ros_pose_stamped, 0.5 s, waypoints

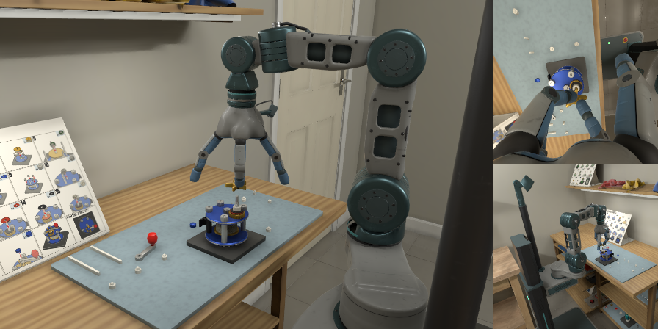R 417 -70 176, 1 0 -100, -58 81 -1, 5, tips 0 -9 157, 98 0 156, 0 14 157, -97 0 156. Base. Camera -105 641 507, 55 -77 -32, -81 -58 2
pose: {position: {x: 0.4166, y: -0.0703, z: 0.1761}, orientation: {x: -0.307, y: 0.952, z: -0.003, w: 0.004}}
gripper: {position: 0.0048}
thumb: {thumb_x: 0.0000, thumb_y: -0.0094, thumb_z: 0.1566}
index: {index_x: 0.0978, index_y: 0.0000, index_z: 0.1560}
middle: {middle_x: 0.0000, middle_y: 0.0144, middle_z: 0.1573}
ring: {ring_x: -0.0972, ring_y: 0.0000, ring_z: 0.1556}
base: {forward: 0.0000, left: 0.0000, turn_left: 0.000}

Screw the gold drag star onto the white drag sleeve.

pose: {position: {x: 0.4145, y: -0.0678, z: 0.1629}, orientation: {x: -0.310, y: 0.951, z: -0.001, w: 0.002}}
gripper: {position: 0.0000}
thumb: {thumb_x: 0.0000, thumb_y: 0.0006, thumb_z: 0.1515}
index: {index_x: 0.0962, index_y: 0.0000, index_z: 0.1565}
middle: {middle_x: 0.0000, middle_y: -0.0016, middle_z: 0.1484}
ring: {ring_x: -0.0956, ring_y: 0.0000, ring_z: 0.1566}
base: {forward: 0.0002, left: 0.0000, turn_left: 0.000}
